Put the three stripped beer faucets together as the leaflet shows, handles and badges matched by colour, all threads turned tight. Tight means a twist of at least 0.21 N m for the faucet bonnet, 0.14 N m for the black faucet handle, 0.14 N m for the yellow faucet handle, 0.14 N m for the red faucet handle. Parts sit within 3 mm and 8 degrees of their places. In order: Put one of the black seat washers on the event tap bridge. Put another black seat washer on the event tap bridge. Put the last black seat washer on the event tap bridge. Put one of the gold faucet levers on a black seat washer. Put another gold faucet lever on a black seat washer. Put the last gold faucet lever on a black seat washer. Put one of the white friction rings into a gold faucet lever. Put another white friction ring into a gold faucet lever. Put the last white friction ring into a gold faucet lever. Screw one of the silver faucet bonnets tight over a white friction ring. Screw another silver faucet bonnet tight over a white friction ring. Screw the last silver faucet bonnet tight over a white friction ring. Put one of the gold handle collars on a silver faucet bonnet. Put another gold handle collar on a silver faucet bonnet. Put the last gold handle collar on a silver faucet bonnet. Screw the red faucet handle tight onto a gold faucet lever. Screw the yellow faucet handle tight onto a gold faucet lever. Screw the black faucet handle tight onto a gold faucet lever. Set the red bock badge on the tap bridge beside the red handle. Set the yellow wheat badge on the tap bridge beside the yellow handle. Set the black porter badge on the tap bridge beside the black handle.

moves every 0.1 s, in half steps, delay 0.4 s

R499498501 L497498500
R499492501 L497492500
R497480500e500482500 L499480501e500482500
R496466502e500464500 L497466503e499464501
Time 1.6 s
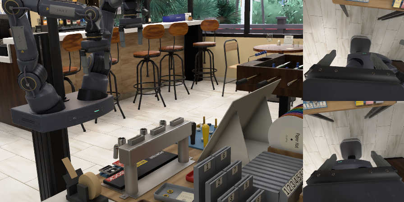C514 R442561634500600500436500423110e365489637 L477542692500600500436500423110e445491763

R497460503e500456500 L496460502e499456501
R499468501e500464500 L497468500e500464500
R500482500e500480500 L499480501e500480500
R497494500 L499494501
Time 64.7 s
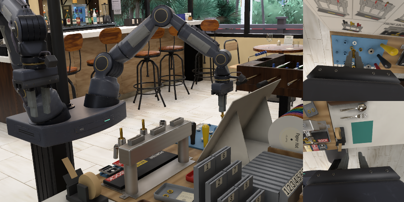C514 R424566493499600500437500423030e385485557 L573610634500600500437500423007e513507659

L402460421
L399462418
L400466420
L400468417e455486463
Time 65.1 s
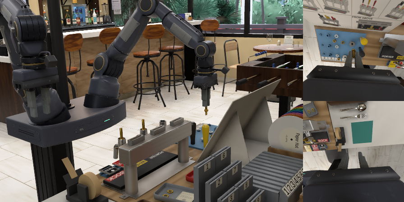C514 R424566493500600500437500423030e385485557 L553599616501600500437500423007e501496655

L404474421
L413482429
L424490441
L451500462
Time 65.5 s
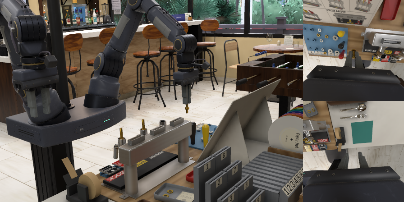C514 R424566493500600500437500423030e385485557 L531591597501600500437500423007e490490650

L472504478
L488504492
hold
hold
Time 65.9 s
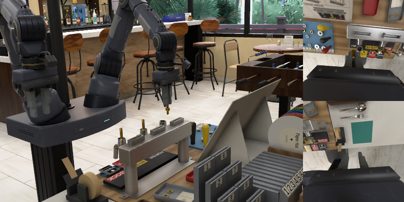C514 R424566493500600500437500423030e385485557 L513587582500600500437501423007e482488642

hold
hold
hold
L502500504
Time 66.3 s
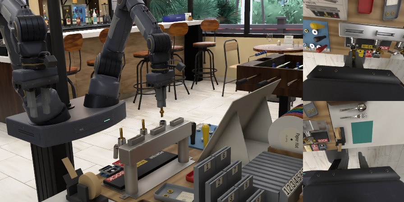C514 R424566493500600500437500423030e385485557 L509588578500600500437500423007e481489640

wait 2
L499498504
hold
L500500503
L500506503
L500514503500498500500
L500520503
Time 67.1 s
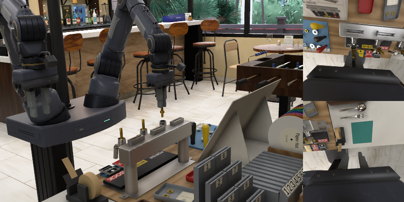C514 R424566493500600500437500423030e385485557 L509588578500600500437500423007e482489640

L500522503
L499522504
L499522501
L499520501
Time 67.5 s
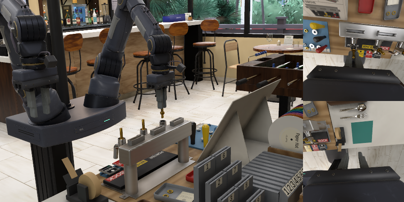C514 R424566493500600500437500423030e385485557 L509590579500600500437500422007e482489639

L499518501
L500512503
L500508503
hold
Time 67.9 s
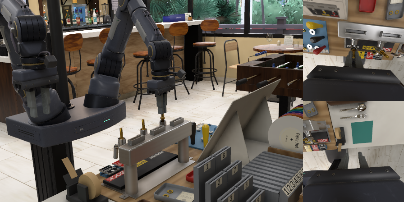C514 R424566493500600500437500423030e385485557 L509595579500600500437500422007e483491637

hold
L499500504500500500513
hold
hold
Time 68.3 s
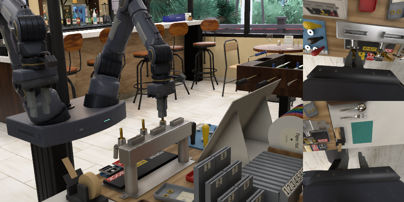C514 R424566493500600500437500423030e385485557 L509598579500600500437500422007e484492636

hold
hold
hold
L499482501
L500462503
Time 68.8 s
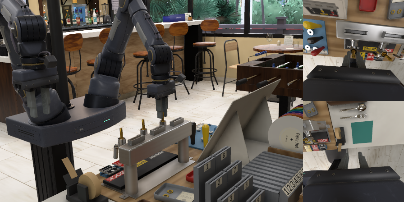C514 R424566493500600500437500423030e385485557 L509598579500600500437500422020e484492636

L501438508
L500424518500500500509
L506440548
L512464580
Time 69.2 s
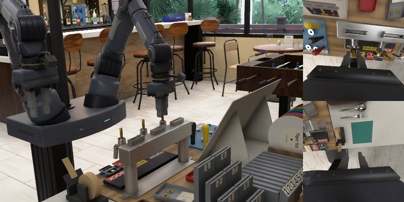C514 R424566493500600500437500423030e385485557 L509596579500600500437500422020e483491636

L522494605
L531520616
L538538617
L542548612
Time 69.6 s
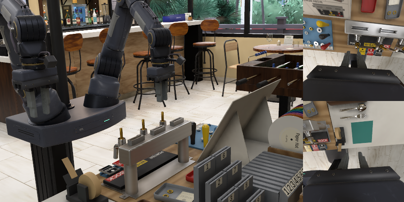C514 R424566493500600500437500423030e385485557 L510583586500600500437500422022e481486646

L546554605500502500500
L551560599
L555566594
L559570590
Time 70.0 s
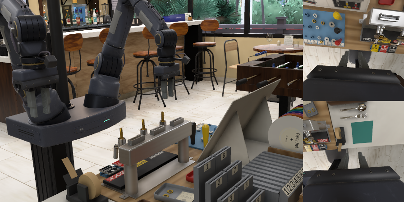C514 R424566493500600500437500423030e385485557 L517588610500600500437500422029e481483662

L565572584
L566574577
L568580571
L565580560
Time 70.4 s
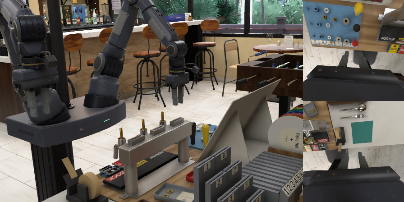C514 R424566493500600500437500423030e385485557 L529602632500600500436500423029e487485667

L557576547
L544566531
L527548518
L510530506
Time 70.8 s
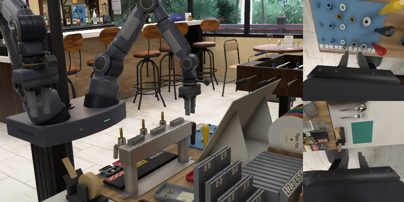C514 R424566493500600500437500423030e385485557 L543619648499600500437499423029e501494666

L501512501
hold
hold
hold
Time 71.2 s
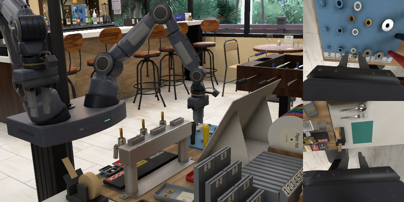C514 R425566493500600500437500423030e385485557 L552633654500600500437500423029e514507666

hold
hold
L499498499
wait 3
L497508500
L497516500
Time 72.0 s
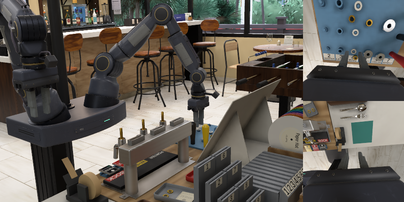C514 R425566493500600500437500423030e385485557 L552633654500600500437500423029e514507666

L499520501
L499516501
L499512501
L499506501
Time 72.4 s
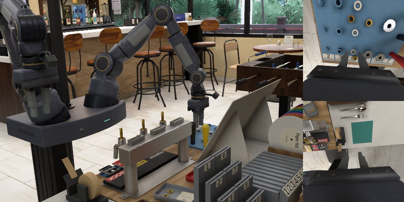C514 R424566493500600500437500423030e385485557 L552635654500600500437500423029e515507666

hold
hold
L499498501500500500470
hold
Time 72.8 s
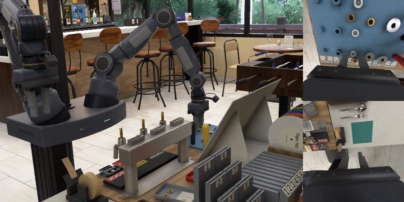C514 R425566493500600500437500423030e385485557 L552638654500600500437500423029e517510665

hold
hold
hold
hold
L499482499
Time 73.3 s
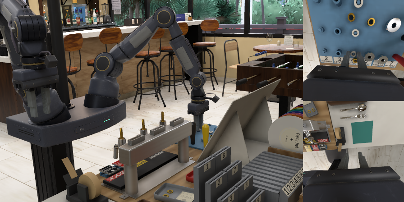C514 R425566493500600500437500423030e385485557 L552638654500600500437500423019e517510665

L495458493
L483430477
L468410458
L453406435
L444414421
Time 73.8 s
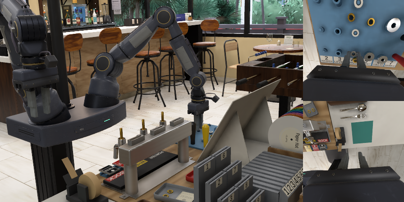C514 R425566493500600500437500423030e385485557 L552635653500600500437500423018e515507665

L438424410
L433432406
L432440402
L432446402
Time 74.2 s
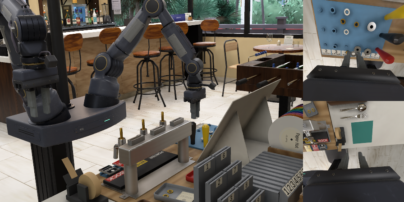C514 R424566493500600500437500423030e385485557 L546619644500600500437500423018e504497664

L430448398
L428452397
L430458398
L428460397
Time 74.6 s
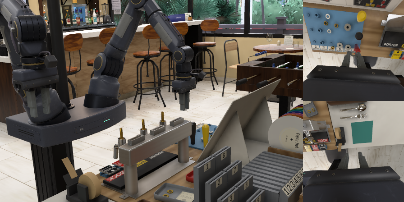C514 R424566493500600500437500423030e385485557 L532604624500600500437500423018e491488660

L428464397
L425466394
L427470395
L427472395
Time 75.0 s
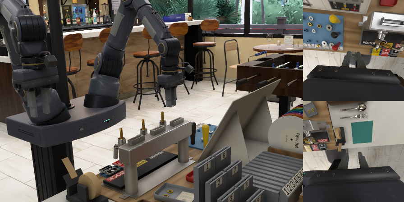C514 R424566493500600500437500423030e385485557 L517593601500600500437500423018e484486652

L427476393
L427482393
L424488393e460538419
L428496397
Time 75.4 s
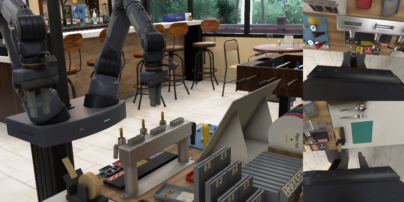C514 R424566493500600500437500423030e385485557 L500585574500600501437501423018e476488637

L438508410
L449518428
L470524458
L485524481
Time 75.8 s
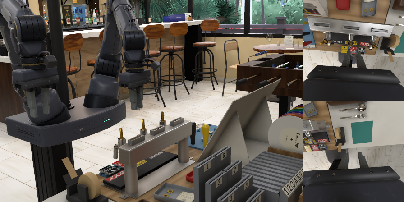C514 R424566493500600500437500423030e385485557 L485582553500600501437501423018e470494624

L496514496
hold
hold
hold
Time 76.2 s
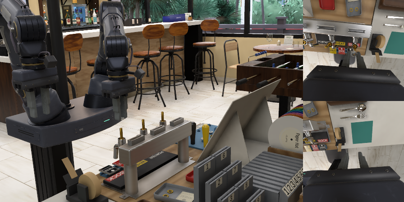C514 R424566492500600500437500423030e385485557 L475586537500600501437501423018e465503611

hold
hold
L502498507
hold
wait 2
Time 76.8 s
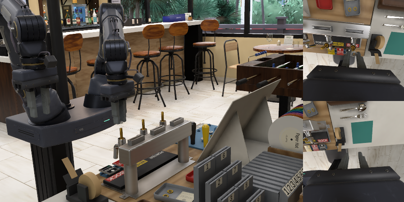C514 R424566493500600500437500423030e385485557 L474588536500600500437500423018e464504610

L499508501
L499518504
L499528504
L500530503
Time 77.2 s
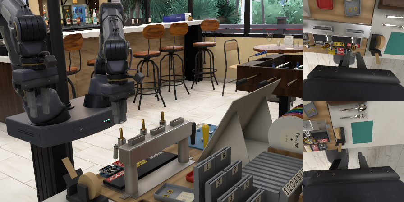C514 R424566493500600500437500423030e385485557 L474588536500600500437500423018e465504610

L500532503
L500532503
L500528503
L500522503
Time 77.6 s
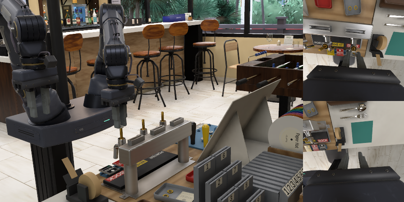C514 R424566493500600500437500423030e385485557 L474593536500600500437500423018e465505609

L500514503
L500508503
hold
hold
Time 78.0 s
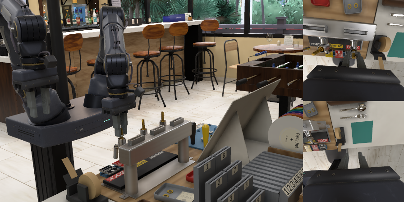C514 R424566493500600500437500423030e385485557 L474599536500600500437500423018e465507607

hold
L500498503500500500512
hold
hold
